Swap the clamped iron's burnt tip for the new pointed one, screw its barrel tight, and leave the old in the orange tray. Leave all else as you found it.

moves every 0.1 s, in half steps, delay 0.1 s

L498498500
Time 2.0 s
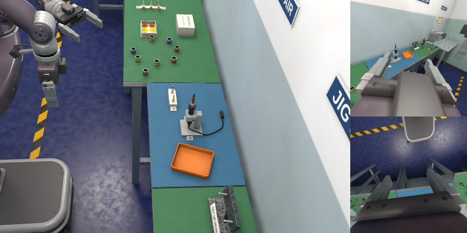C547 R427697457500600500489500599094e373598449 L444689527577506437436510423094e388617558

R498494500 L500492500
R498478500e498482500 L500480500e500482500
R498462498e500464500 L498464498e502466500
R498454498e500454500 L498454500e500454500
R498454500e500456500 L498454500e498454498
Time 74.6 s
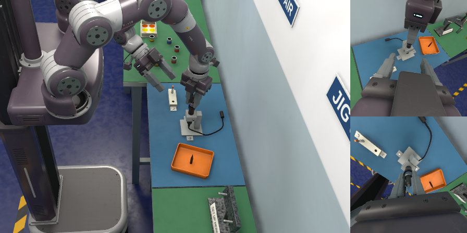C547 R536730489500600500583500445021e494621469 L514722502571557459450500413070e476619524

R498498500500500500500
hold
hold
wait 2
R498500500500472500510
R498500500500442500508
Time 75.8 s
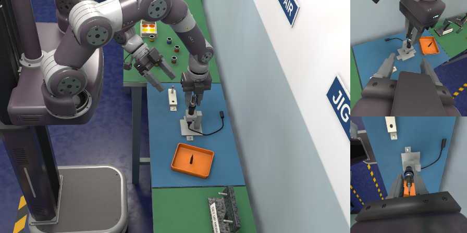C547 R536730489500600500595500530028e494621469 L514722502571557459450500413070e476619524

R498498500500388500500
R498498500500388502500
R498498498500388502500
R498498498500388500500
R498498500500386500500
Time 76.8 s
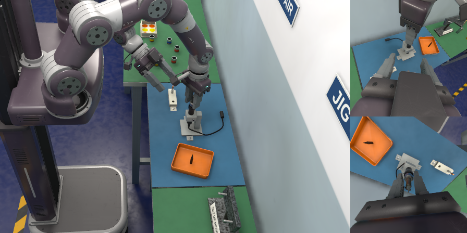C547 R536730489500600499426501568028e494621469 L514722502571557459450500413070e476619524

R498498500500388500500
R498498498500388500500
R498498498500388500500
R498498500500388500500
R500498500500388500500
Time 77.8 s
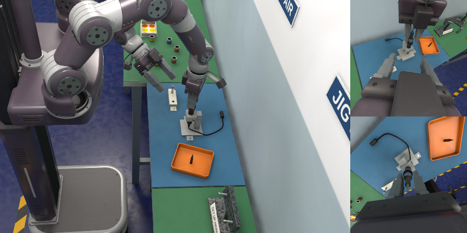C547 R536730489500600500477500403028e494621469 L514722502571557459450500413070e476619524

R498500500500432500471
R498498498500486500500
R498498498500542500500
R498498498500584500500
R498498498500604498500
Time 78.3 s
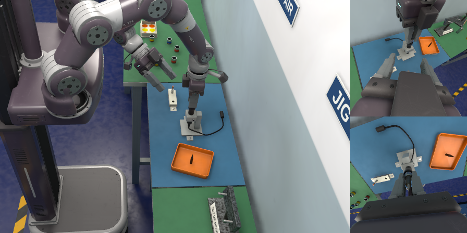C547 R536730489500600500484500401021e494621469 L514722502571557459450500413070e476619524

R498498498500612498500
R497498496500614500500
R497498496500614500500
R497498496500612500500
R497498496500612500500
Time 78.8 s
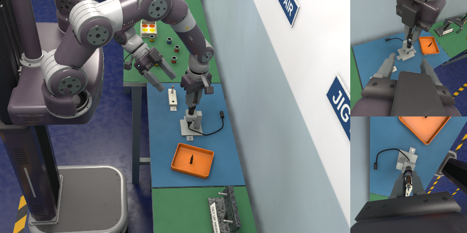C547 R536730489500600500411500454021e494621469 L514722502571557459450500413070e476619524

R497498494500614498500
R495498495500614498500
R495498495500614498500
R495498495500614498500
R493498495500614498500
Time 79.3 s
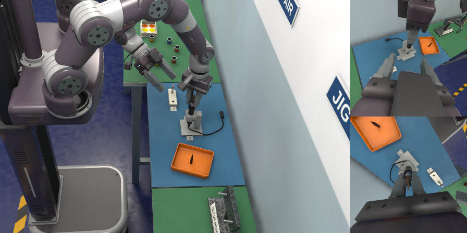C547 R537730489500600500422500562021e494621469 L514722502571557459450500413070e476619524

R493498495498614500500
R493498495498612500500
R493498497498614500500
R493498497500614500500
R493498497500612500500
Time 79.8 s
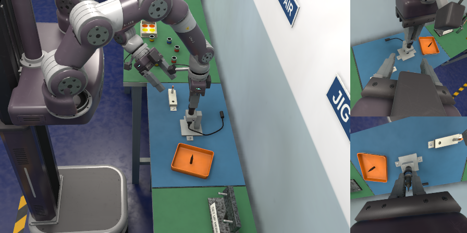C547 R537730489501600500505500600021e494621469 L514722502571557459450500414070e476619524

R493498497500612500500
R494498499500614500500
R494498499500614500500
R494498499500612500500
R494498499500612500500
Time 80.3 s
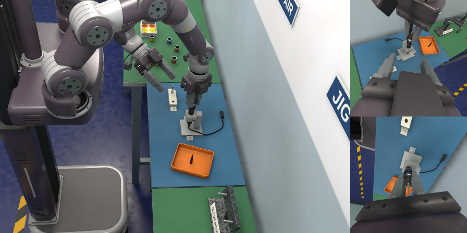C547 R537730489501600500589500546021e494621469 L514722502571557459450500413070e476619524

R494498501500614500500
R494498501500610500500
R496498501500594500500
R496498501500574498500
R496498501500542498500
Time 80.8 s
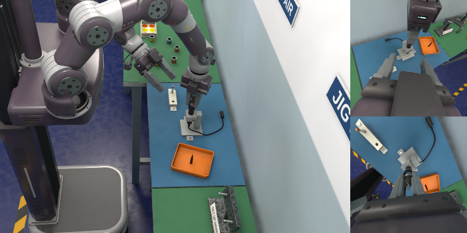C547 R536730489500600500589500455021e494621469 L514722502571557459450500413070e476619524

hold
R496498501500502500500
hold
hold
R496498501500472500510
R496498501500440500508
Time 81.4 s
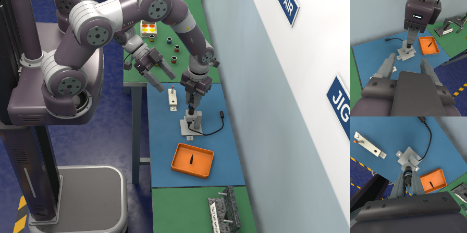C547 R536730489500600500583500444021e494621469 L514722502571557459450500413070e476619524

R496498501500414500500
R498498500500396500500
R500498498500390500500
R500498498500388500500
R498498500500388500500
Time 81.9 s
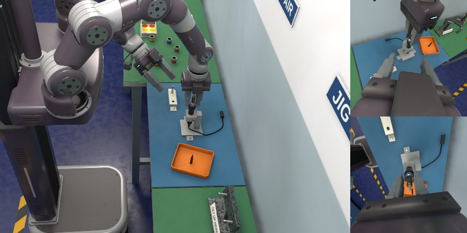C547 R536730489500600500598500520029e494621469 L514722502571557459450500413070e476619524

R498500500500388500500
R498500500500388502500
R498498498498388502500
R498498498500388500500
R498498500500388500500
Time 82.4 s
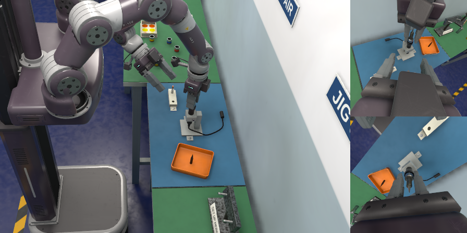C547 R536730489500600500532500595029e494621469 L514722502571557459450500413070e476619524

R498498500500388500500
R498498500500388500500
R498498498500388500500
R498498498500386500500
R500498500498386500500
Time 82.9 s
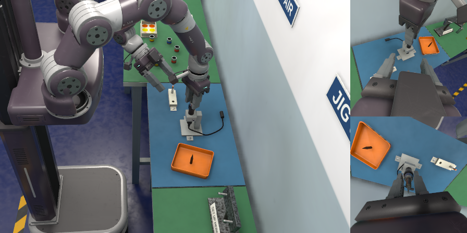C547 R536730489500600500434500575029e494621469 L514722502571557459450500413070e476619524

R500498500498388500500
R498498500500388500500
R498498498500388500500
R498498498500388500500
R498498500500388500500
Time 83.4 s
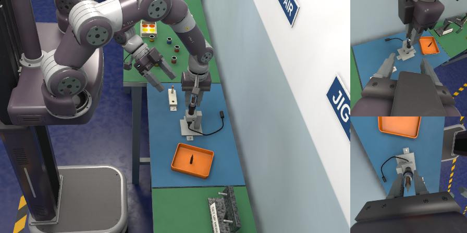C547 R536730489500600500404500470029e494621469 L514722502571557459450500413070e476619524

R498498500500388500500
R498498500500388500500
R498498500500388500500
R498498500500390500500
R498498498500406500500
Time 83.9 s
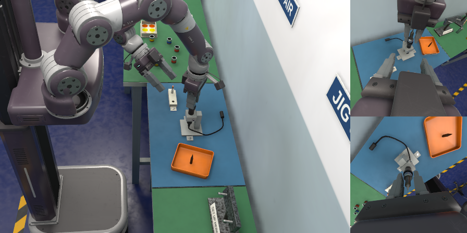C547 R536730489500600500467500405029e494621469 L514722502571557459450500413070e476619524

R498498498500432500471
R498498500500486500500
R498500500500542500500
R500500498500582500500
R500500498500604500500
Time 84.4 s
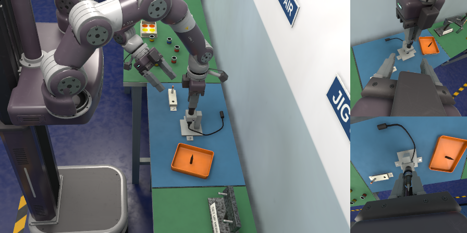C547 R536730489500600500501500400021e494621469 L514722502571557459450500413070e476619524

R500500498500612498500
R499500496500614498500
R497500496500614500500
R497500496500614500500
R497500494500614498500
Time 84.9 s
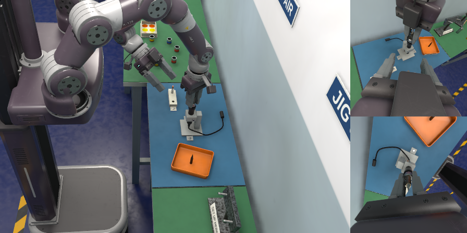C547 R536730490500600500416500445021e494621469 L514722502571557459450500413070e476620524

R497500494500614498500
R495500495500614498500
R495500495500612498500
R495500495500612498500
R493500495500614500500
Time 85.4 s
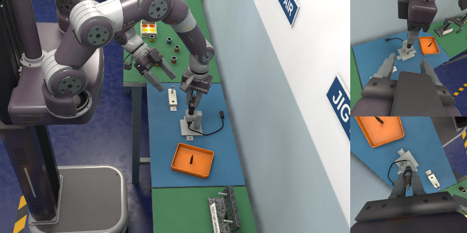C547 R537730490500600500411500545021e494621469 L514722502571557459450500413070e476619524

R493500495498614500500
R493500495498614500500
R491500495500614500500
R492500497498612500500
R492500497498612500500
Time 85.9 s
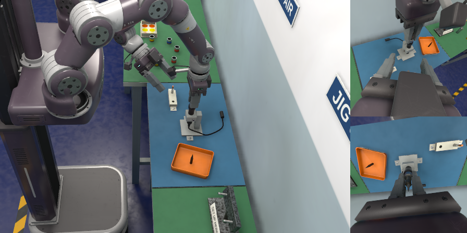C547 R537730489501600500494500600021e494621469 L514722502571557459450500414070e476619524

R492500497500614500500
R492500499500614500500
R492500499500614500500
R492500499500614500500
R494500501500614500500
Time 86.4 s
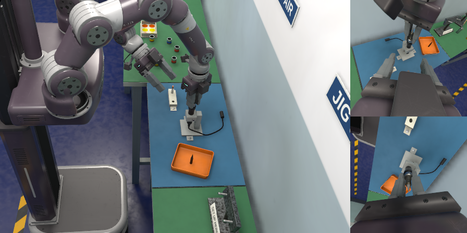C547 R537730489501600500583499555021e494621469 L514722501571557459450500414070e476619524

R494500501500612500500
R494500501500610500500
R496500501500596500500
R496500501500574500500
R496500501500542500500
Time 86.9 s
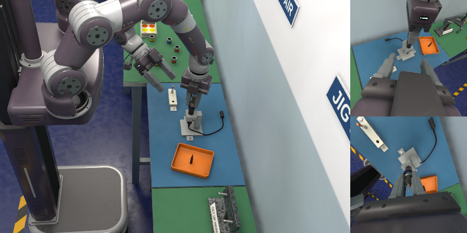C547 R536730489500600500592500461021e494621469 L514722502571557459450500413070e476619524

hold
hold
R498500500500500500500
R498500500500496500510
R498500500500472500508
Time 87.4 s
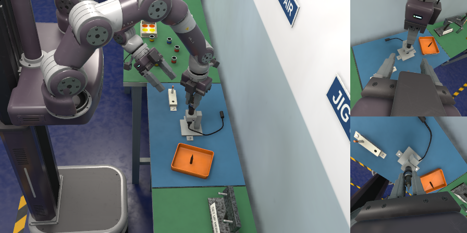C547 R536730489500600500583500445021e494621469 L514722502571557459450500413070e476619524

R498500500500444500500
R498498500500416500500
R498496500500398500500
R498496500500390500500
R498498500500388500500
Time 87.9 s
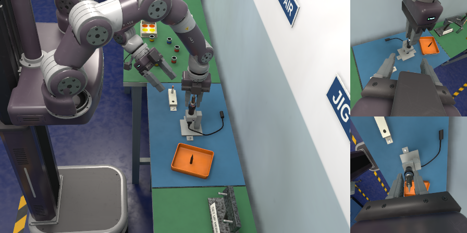C547 R536730489500600500600500509029e494621469 L514722502571557459450500413070e476619524

R498500498500386500500
R498498498500386502500
R498498498500388502500
R498498500500388500500
R498498500500388500500
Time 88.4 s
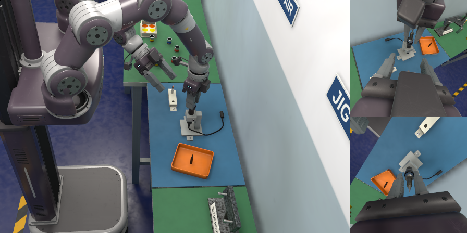C547 R536730489500600500542500591029e494621469 L514722502571557459450500413070e476619524

R498498500500388500500
R498500498500388500500
R498498498500388500500
R498498500498386500500
R498498500498386500500
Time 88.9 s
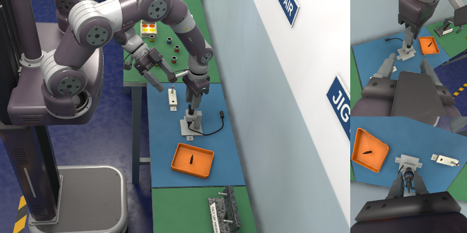C547 R536730489500600500442500582029e494621469 L514722502571557459450500413070e476619524

R498498500500388500500
R500498500500388500500
R500498498500388500500
R498498498500388500500
R498498500500388500500
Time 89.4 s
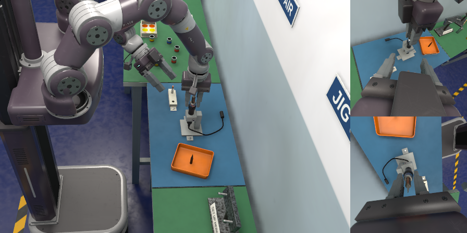C547 R536730489500600500400500491029e494621469 L514722502571557459450500413070e476619524

R498498500498388500500
R498498500498386500500
R498500500500388500500
R498500500500388500500
R498498498500390500500
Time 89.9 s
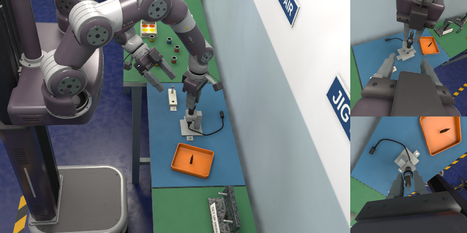C547 R536731489500600500458500409029e494621469 L514722502571557459450500413070e476619524

R498498498500406500500
R498498498500432500471
R498498500500486500500
R498498500500542500500
R498498500500582500500
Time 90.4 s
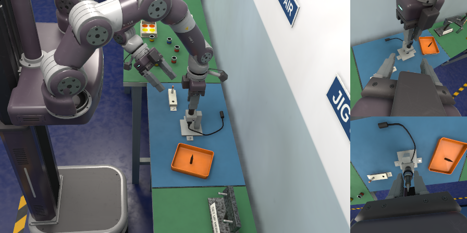C547 R536730489500600500507500400029e494621469 L514722502571557459450500413070e476619524

R498498500500602500500
R500498498500610500500
R497498496500614498500
R497498496500614498500
R497498496500612500500
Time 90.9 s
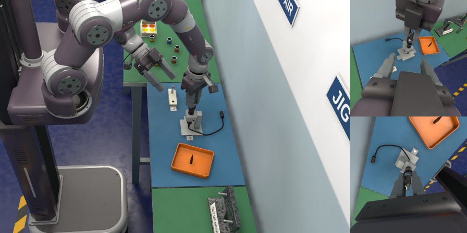C547 R536731490501600500422500437021e494621469 L514722502571557459450500413070e476619524

R497498494500612500500
R497498494500612500500
R495498495500612498500
R495498495500612498500
R495498495500612498500
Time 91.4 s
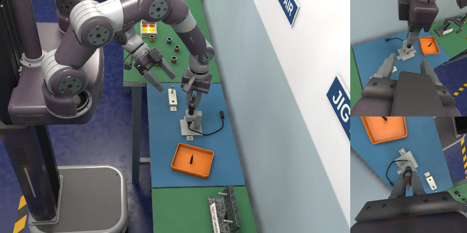C547 R537731490500600500406500535021e495621469 L515722502571557459450500413070e476619524

R493498495500614498500
R493498495500614498500
R493498495500612500500
R493498495498612500500
R492498497498612500500
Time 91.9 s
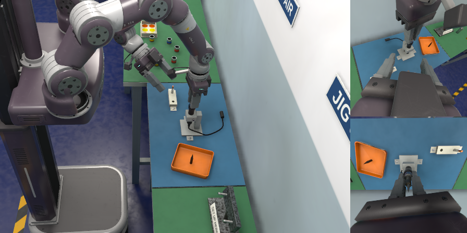C547 R537731489501600500484500599021e494621469 L514722502571557459450500414070e476619524

R492498497500612500500
R492498497500612500500
R492498499500612500500
R492498499500612500500
R492498499500612500500
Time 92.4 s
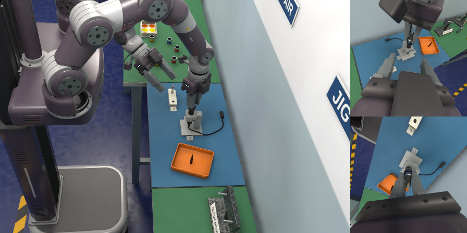C547 R537731489501600500577500563021e494621469 L514722502571557459450500414070e476619524

R494498501500612500500
R494498501500612500500
R494498501500610500500
R496498501500594500500
R496498501500572498500
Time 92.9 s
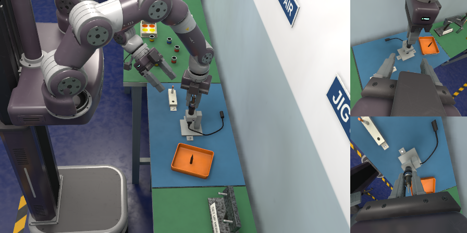C547 R536731489500600500594500467021e494621469 L514722502571557459450500413070e476619524

R496498501500542498500
hold
hold
hold
R498498500500500500500
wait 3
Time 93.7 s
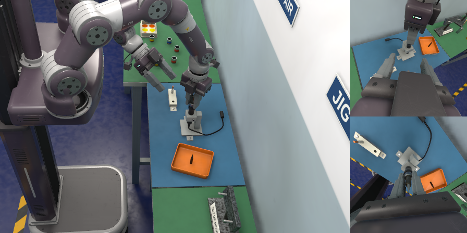C547 R536731489500600500583500444021e495621469 L514722502571557459450500413070e476619524

R498498500500470500510
R498498500500440500508
R498498500500416500500
R498498500500398500500
R498500500500390500500
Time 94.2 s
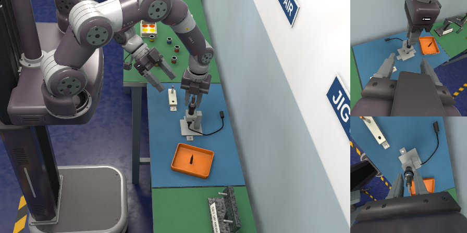C547 R536731489500600500599500489029e494621469 L514722502571557459450500413070e476619524

R498500498500388500500
R498498498500386500500
R498498500500388500500
R498498500500388502500
R498498498500388502500
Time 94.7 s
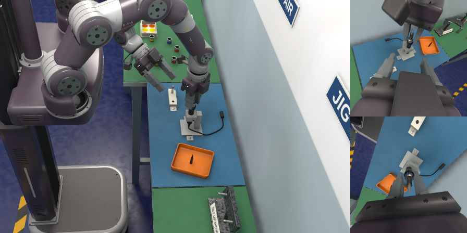C547 R536731489501600500560500580029e494621469 L514722502571557459450500413070e476619524

R498498498500388500500
R498498500500388500500
R498498500498388500500
R498498500498388500500
R498498500500388500500
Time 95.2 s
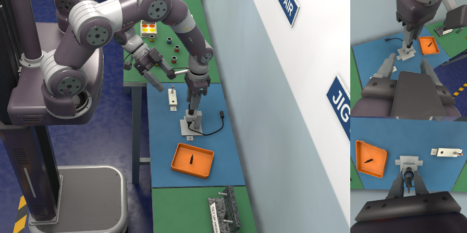C547 R536731489500600499460501592029e494621469 L514722502571557459450500413070e476619524

R498498498500388500500
R498498498500388500500
R498500500500388500500
R498500500500388500500
R498498498498388500500
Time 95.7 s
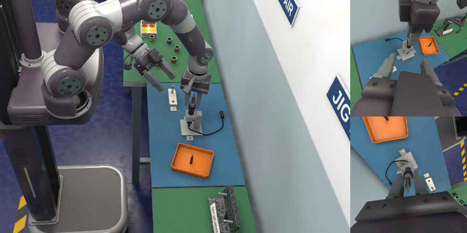C547 R536731489501600500401501512029e494621469 L514722502571557459450500413070e476619524

R498498498498388500500
R498498500500386500500
R498498500500386500500
R500498500500388500500
R500498500500388500500
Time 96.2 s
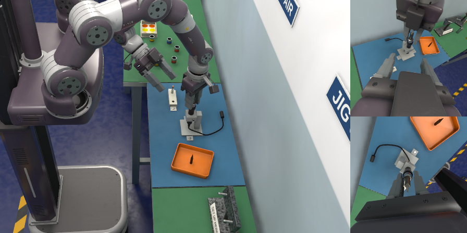C547 R536731489501600500440500420029e494621469 L514722502571557459450500413070e476619524

R498498498500392500500
R498498498500406500500
R498498500500432500471
R498498500500486500500
R498498498500542500500
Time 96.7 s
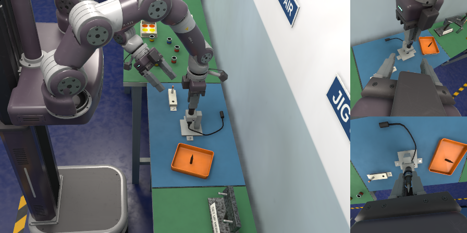C547 R536731489501600500516500401021e494621469 L514722502571557459450500413070e476619524

R498498498500582500500
R498498498500604500500
R498498498500612500500
R497498496500612500500
R497498496500612500500
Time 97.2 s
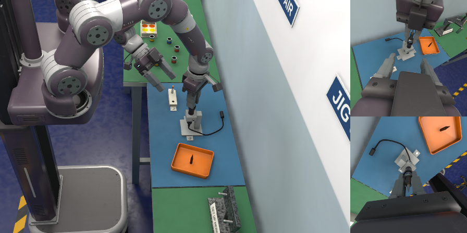C547 R536731489500600500437500422021e495621469 L514722502571557459450500413070e476619524

R497498496500612500500
R497498496500614498500
R495498495500614498500
R495498495500612498500
R495498495500614498500
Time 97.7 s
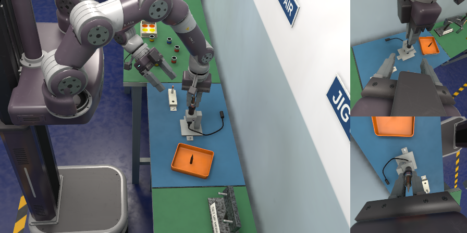C547 R536731490500600500401500515021e495621469 L515722502571557459450500413070e476619524

R495498495500614498500
R495498495500612498500
R493498495498612500500
R493498495498614500500
R493498497498614500500
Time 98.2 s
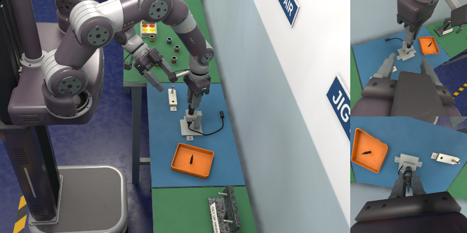C547 R537731489501600500463500593021e495621469 L514722502571557459450500413070e476619524

R493498497498614500500
R493498497500614500500
R493498497500612500500
R494498499500612500500
R494498499500614500500
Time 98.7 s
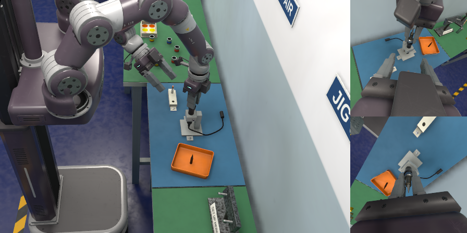C547 R537731489501600500562500578021e495621469 L514722502571557459450500413070e476619524

R494498499500614500500
R494498499500612500500
R494498499500612500500
R494500501500610500500
R496498501500594500500
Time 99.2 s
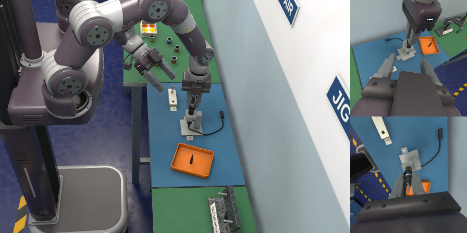C547 R536731489500600500599500485021e495621469 L514722502571557459450500413070e476619524

R496498501500574500500
R496498501500542500500
R496498501500514500500
hold
hold
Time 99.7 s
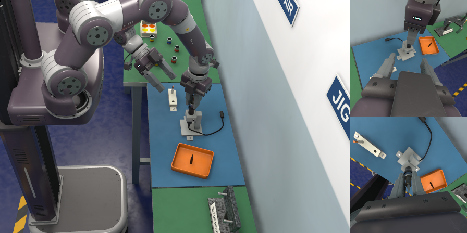C547 R536731489500600500583500444021e495622469 L514722502571557459450500413070e476619524

R496498501500474500510
R496498501500444500508
R496498501500420500500
R498498498500404500500
R500500498500398500500
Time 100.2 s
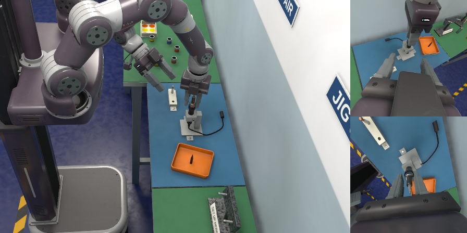C547 R536731489500600500599500485029e494621469 L514722502571557459450500413070e476619524

R500500500500396500500
R498498500500396500500
R498498500500396500500
R498498498500394500500
R498498498500394500500
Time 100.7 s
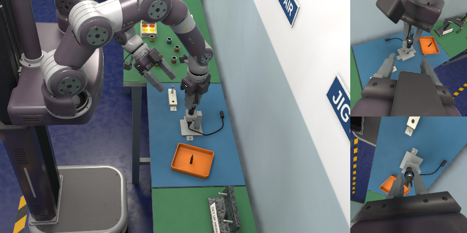C547 R536731489501600500568500573029e494622469 L514722502571557459450500413070e476619524

R498498500498396500500
R498498500498396500500
R498498500500396502500
R498498498500396502500
R498498498500396500500
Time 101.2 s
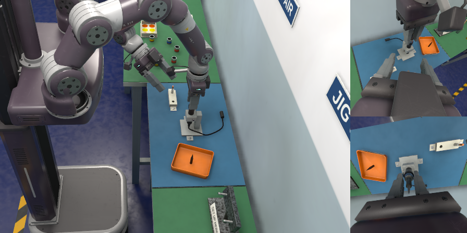C547 R536731489500600500478500598029e495621469 L514722502571557459450500413070e476619524

R498498500500394500500
R498498500500394500500
R498500500500396500500
R498500498500396500500
R498498498500398500500
